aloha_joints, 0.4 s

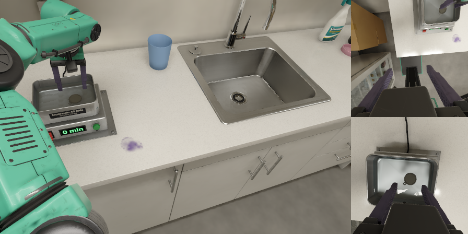R joints 119 -22 132 75 63 69 141, 587 -206 145, 10 8 -99, -1 -100 -8, 56. L joints 144 14 -101 85 141 -99 70, 392 -4 374, 0 0 -100, 0 -100 0, 80. Torso joints 830. Camera -20 -260 674, 59 -30 -75, -34 -94 11
[2.508, 0.241, -1.756, 1.483, 2.467, -1.721, 1.223, 1.00, 2.076, -0.391, 2.303, 1.314, 1.096, 1.211, 2.468, 0.71, 0.830]

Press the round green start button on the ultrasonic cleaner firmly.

[2.507, 0.240, -1.757, 1.479, 2.466, -1.722, 1.220, 1.00, 2.369, -0.294, 2.452, 1.839, 1.245, 1.161, 2.036, 0.08, 0.830]
